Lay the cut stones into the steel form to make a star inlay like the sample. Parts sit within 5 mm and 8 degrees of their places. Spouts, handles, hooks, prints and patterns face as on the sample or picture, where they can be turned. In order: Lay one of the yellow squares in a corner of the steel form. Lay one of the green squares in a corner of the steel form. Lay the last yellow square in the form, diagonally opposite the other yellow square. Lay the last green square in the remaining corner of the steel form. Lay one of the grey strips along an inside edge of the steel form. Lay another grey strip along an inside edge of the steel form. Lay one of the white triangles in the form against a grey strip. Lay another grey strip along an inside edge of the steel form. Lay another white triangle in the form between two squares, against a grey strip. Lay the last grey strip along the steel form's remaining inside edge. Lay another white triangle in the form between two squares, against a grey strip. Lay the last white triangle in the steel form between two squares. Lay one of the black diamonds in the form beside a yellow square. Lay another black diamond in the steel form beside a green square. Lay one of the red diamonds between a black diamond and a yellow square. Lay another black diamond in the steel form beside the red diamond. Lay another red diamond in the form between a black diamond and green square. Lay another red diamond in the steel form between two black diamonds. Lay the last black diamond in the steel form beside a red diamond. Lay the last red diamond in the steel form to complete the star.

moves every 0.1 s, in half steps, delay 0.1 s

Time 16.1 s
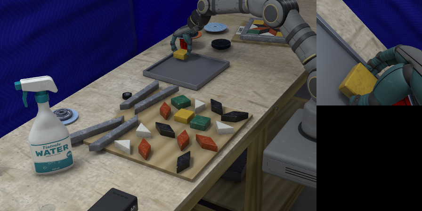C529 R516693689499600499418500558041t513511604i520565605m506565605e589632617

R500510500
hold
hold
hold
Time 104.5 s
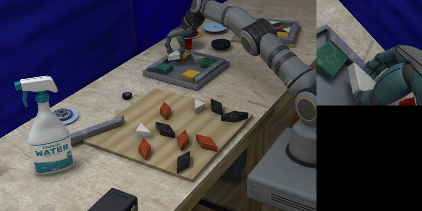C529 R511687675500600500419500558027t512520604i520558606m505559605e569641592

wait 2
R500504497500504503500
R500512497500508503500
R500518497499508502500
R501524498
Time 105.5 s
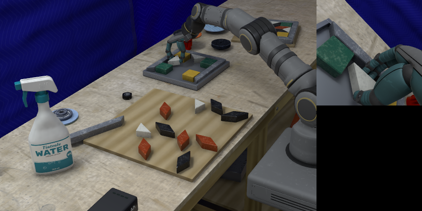C529 R511693675499600499421500562027t512520604i520558606m505559605e568640591

R500506500
hold
Rt502513497
hold
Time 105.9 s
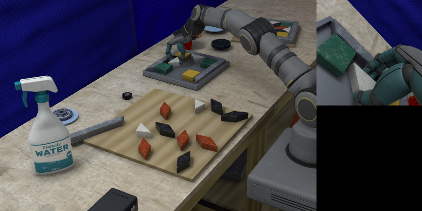C529 R511694675499600499421500562027t512520604i520558606m505559605e568640591

hold
R500500500t501506499i500496499m500497499
Rt499500500i500499500m500499500
R500502500t500499500i500501500m500501500
R500502500502500501500t500499500i500502500m500502500
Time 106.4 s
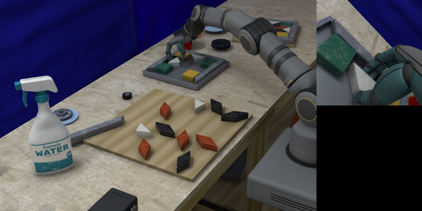C529 R511694675499600499421500562029t512518604i520559606m505559605e568640591

R501500498504500505500t500499500i500503500m500503500
R503498500506500509500t500498500i500503500m500503500
R504494498512500517500m500503500
R506494499518500523500i500502500m500501500
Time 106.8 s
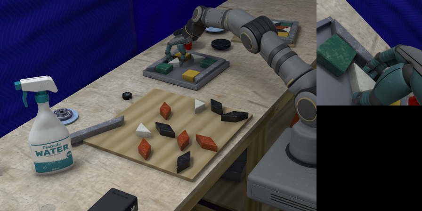C529 R511694675495600502421495562033t512516604i520562606m505563605e570636590

R508492496521500528500t501500500
R505492496521500528500t501500500
R497494500513500520500i500500499
R488498509506500509500
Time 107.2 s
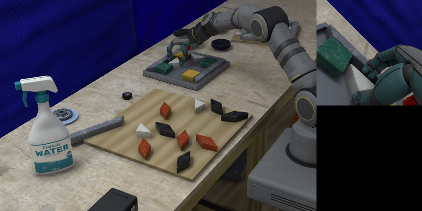C529 R511693674478596515424473560035t512516604i520564606m505563605e578629589

R479500514
R478500516
R480500513
R486500512
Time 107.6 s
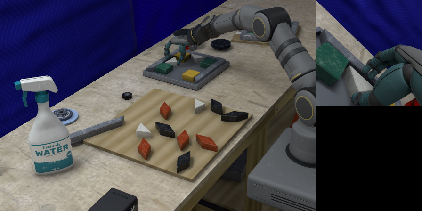C529 R508693677476596516425471559035t512516604i520563605m505563605e576632591

R491498506
hold
hold
hold
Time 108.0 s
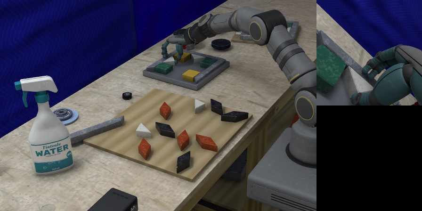C529 R506693678476596516425471559036t512515605i520563605m505563605e575633591

R504500498
R508498496
R508486496
R504474495
R499456482500502497500
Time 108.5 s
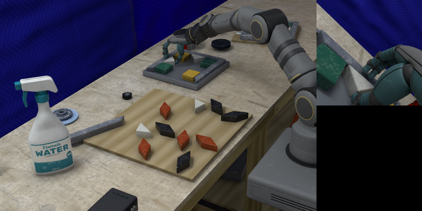C529 R507691677476596516425471559035t512515605i520563605m505563605e576632590

R496444465
R491438438495504494500
R488444419491506488500
R481454398486508482500
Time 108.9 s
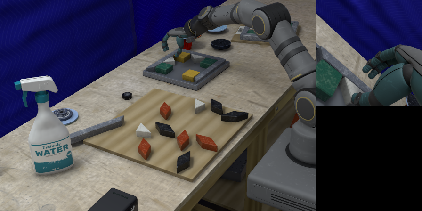C529 R506681669479597515425474561035t512516605i520563605m505563605e574623581

R479464387483508480500
R473472382481508478500
R467476383480510477500
R459480385483510480500
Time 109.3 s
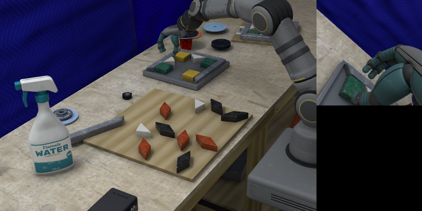C529 R502675645493600503427493567035t512516605i520563605m505563605e571616566

R452484387488510483500e478492436
R446488388491510488500e481494438
R441492389495510494500e481498441
R437496391497510498500
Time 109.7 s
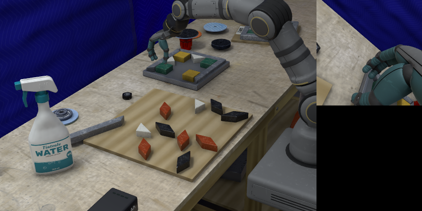C529 R494672626501600498430503572035t512516605i520563605m505563605e568614554

R434500391500508500500
R433502393502508501500
R432504394503510502500
R429508397503510502500
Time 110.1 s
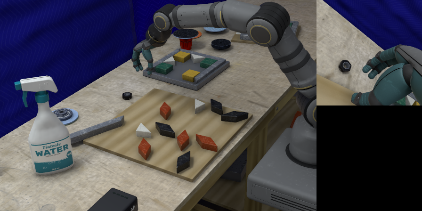C529 R481672606501600498435502576035t512516605i520563605m505563605e564616544

R426512398503510502500
R427516401503510502500
R427520401503510502500
R426526402502508504500
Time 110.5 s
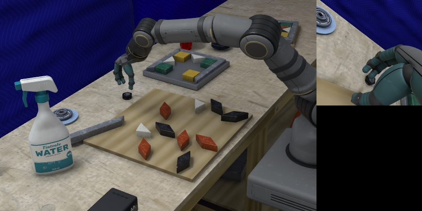C529 R466675584500600501441499580035t512516605i520563605m505563605e557622536

R425532407500508503500
R432538417500508500500
R441540429498506499500
R456538445497504498500
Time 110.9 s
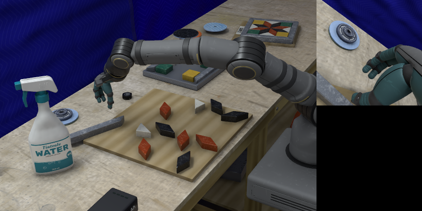C529 R454681569499600502444498583035t512516605i520563605m505563605e547635532

R470530463496504499500
R484518481
hold
hold
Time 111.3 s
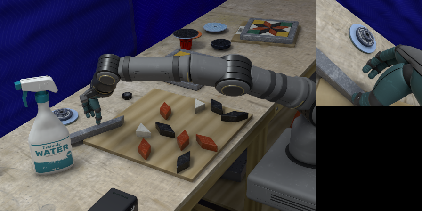C529 R449686563500600500446500584035t512516605i520563605m505563605e543642533

hold
hold
hold
R500498503
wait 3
R502512501t500501500
R502526501502500501500t501505499i500498500m500498499
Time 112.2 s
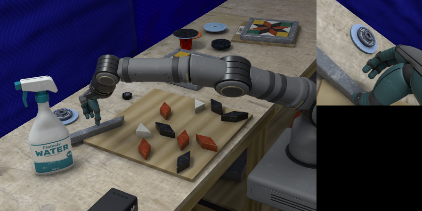C529 R448687563500600500446500584035t512516605i520563605m505563605e543642533

R502534501t500502500m500498500
R500530503t500502500i500499500m500499500
R502522504t500506499i499498500m500497500
R502514501t500501500i499500500m500500501
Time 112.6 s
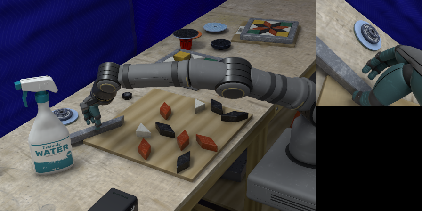C529 R448692563500600500446499584031t513518604i520562605m505562605e543643531

R502506501t500504500i500498500m500498500
Rt500497500i500499500m500499500
Rm500499500
Rt500497500
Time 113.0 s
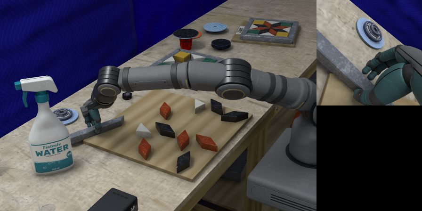C529 R448694563500600500446499584027t513520604i520560605m505560605e543643531

hold
Rt500501501i500499501m500497500
Rt500504501i500496501m500495500
Rm500495500
Rt500506500i500493500m500495500
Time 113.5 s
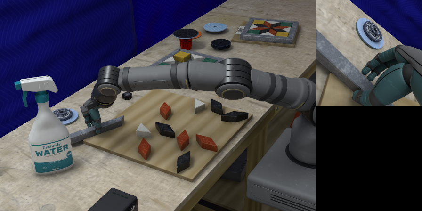C529 R448693563500600500446499584024t513520605i520558606m505557605e543643531

Rt500506500i500493500m500495500
Rt500501499i500493499m500500499
Rt500507498i500496498m500497498
Rt501516495i499493497m500494497
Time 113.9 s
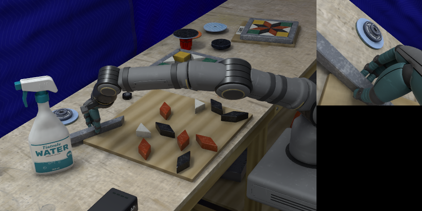C529 R448693563500600500446499584019t513521605i520553606m505554605e543643531

Rt503525491i498490496m500490496
Rt503525491i498489496m499489496
Ri498488496
hold
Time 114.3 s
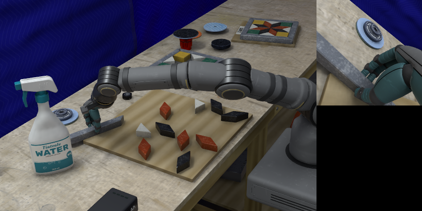C529 R448694563500600500446499584017t513524604i520553605m505553605e543643531

hold
R502490501
R502480501
R502470501
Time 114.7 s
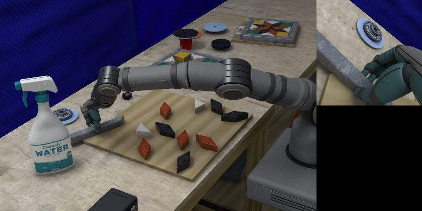C529 R448693563500600500446500584017t513524604i520553605m505553605e543643531

R506464499
R522462487
R546462472
R576468452e566424435
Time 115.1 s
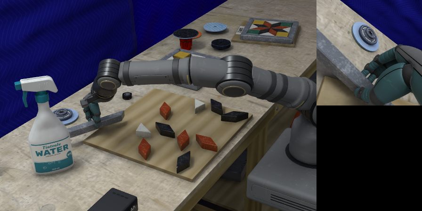C529 R450687561500600500446499584017t513524604i520553605m505553605e547637529

R593476442
R588486446
R569494457
R540498477
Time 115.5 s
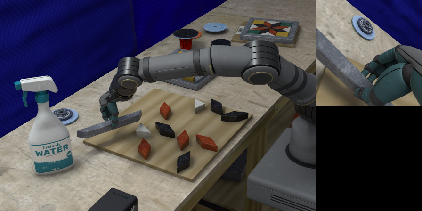C529 R466683551499600500446499584017t513524604i520553605m505553605e561624518

R517498490500500497500
R504498501
hold
hold
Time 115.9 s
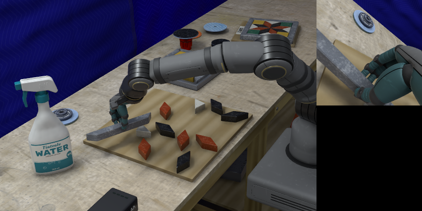C529 R469683549500600500446500584017t513524604i520553605m505553605e563623518

hold
B500499500
B500493500
B501482500
B502470500
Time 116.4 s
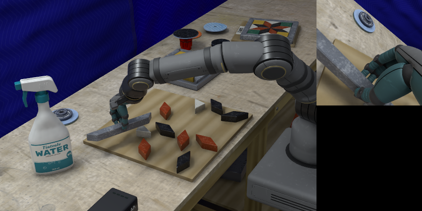C529 R471683551500600500446500584017t513524604i520553605m505553605e564623521

B503459500
B504449500
B505442500
B505438500
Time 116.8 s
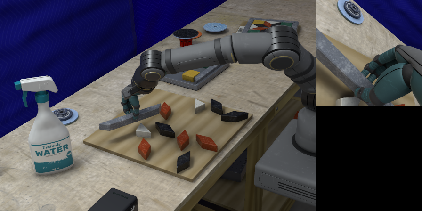C529 R480683567500600500446500584017t513524604i520553605m505553605e575623539

B504437500
B504438501
B504442501
B504448500
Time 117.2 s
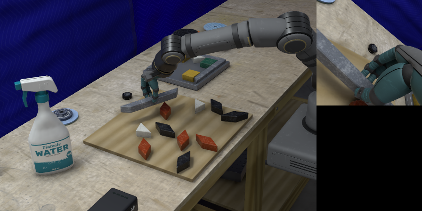C529 R493683591500600500446500584017t513524604i520553605m505553605e588623562

B503457500
Rm500489495 B502468500
B501481500
hold
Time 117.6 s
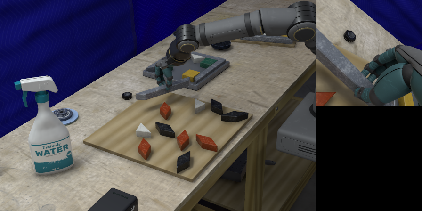C529 R502683606500600500446500584017t513524604i520553605m505553605e595623575

hold
hold
hold
hold
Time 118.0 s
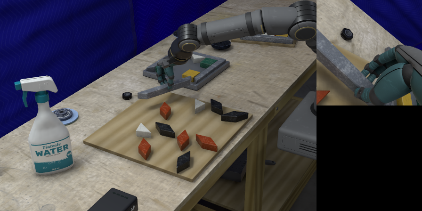C529 R501683606500600500446500584017t513524604i520553605m505553605e595623575

hold
hold
R502496507500494500500
R503492512500486500500
R503492520500476500500
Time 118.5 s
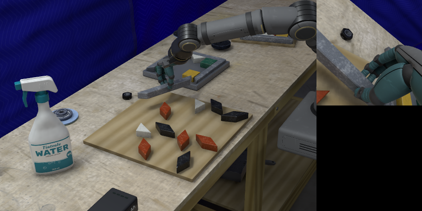C529 R502683606500600500444500583017t513524604i520553605m505553605e596622576

R502492527500468500500
R503494532500462500500
R505496534500458500500
R504496535499456502500
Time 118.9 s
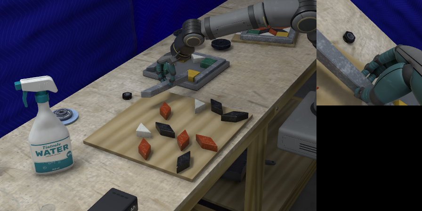C529 R502682611500600501428500569017t513524604i520553605m505553605e599617582

R504496535499456502500
R504496535500456500500
R505498536500454500500
R505498536498454499500
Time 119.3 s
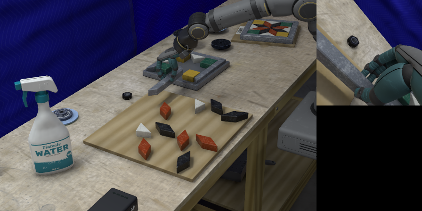C529 R503682618500600500409500542017t513524604i520553605m505553605e601613592

R505498536498454499500
R504496535500456500500
R504496535499454502500
R504496535499454502500
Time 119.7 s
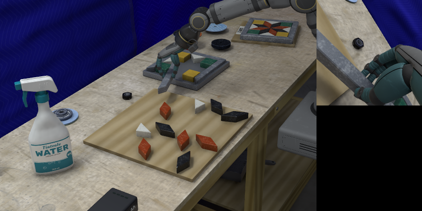C529 R503682624500600500402500518017t513524604i520553605m505553605e602612602

R505498536500454500500
R504498535500454500500
R504498535500454500500
R504498535500454500500
